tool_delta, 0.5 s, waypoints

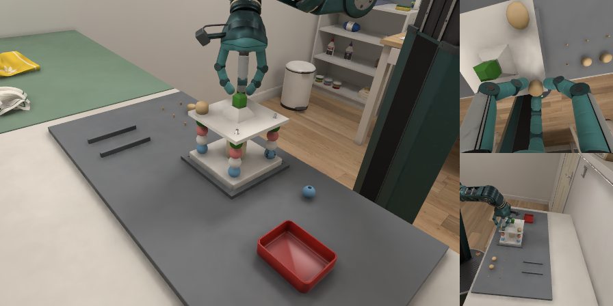R 36 273 652, 0 100 0, 0 0 100, 29, tips 0 -23 152, 19 11 152, -19 11 152. Base. Camera 429, 3 56 83, 100 -5 0

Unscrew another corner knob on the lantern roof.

R500499500501500600480t500506500i495497500m505497500 B500500500
